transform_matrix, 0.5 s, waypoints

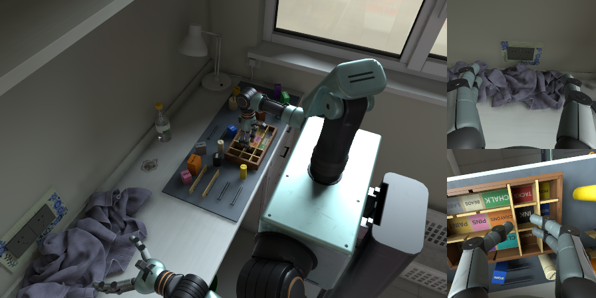R 408 -520 79, -13 8 -99, 10 99 7, 28, tips 0 -22 145, 12 22 147, -12 25 146. L 482 246 316, 98 0 -19, 0 -100 0, 126, tips 0 75 145, 12 -74 147, -12 -74 147. Base. Camera 42 473 1210, 30 -60 -74, -90 -44 -1
right matrix: -0.987 0.095 -0.132 0.408 0.085 0.993 0.082 -0.520 0.139 0.070 -0.988 0.079; gripper: 0.028; thumb: 0.000 -0.022 0.145; index: 0.012 0.022 0.147; middle: -0.012 0.025 0.146
left matrix: 0.192 -0.003 0.981 0.482 0.001 -1.000 -0.003 0.246 0.981 0.001 -0.192 0.316; gripper: 0.126; thumb: 0.000 0.075 0.145; index: 0.012 -0.074 0.147; middle: -0.012 -0.074 0.147
base: 0.000 0.000 0.000

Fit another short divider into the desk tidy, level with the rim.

right matrix: -0.722 0.692 0.004 0.440 0.688 0.718 0.106 -0.415 0.071 0.079 -0.994 0.100; thumb: 0.000 -0.023 0.146; middle: -0.012 0.023 0.146
left matrix: 0.192 -0.003 0.981 0.482 0.003 -1.000 -0.003 0.247 0.981 0.003 -0.192 0.316
